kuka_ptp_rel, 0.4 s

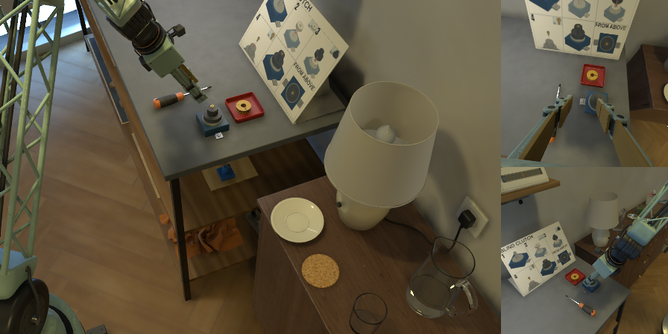R joints -55 38 109 -60 25 -73, 610 609 134, 47 4 -88, 4 -100 -2, 62. Torso joints 146. Camera 251 -539 1266, 27 56 -78, 92 -39 4

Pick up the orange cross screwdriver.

PTP_REL {A1 -5.59, A2 1.88, A3 4.52, A4 -28.22, A5 7.99, A6 31.32}
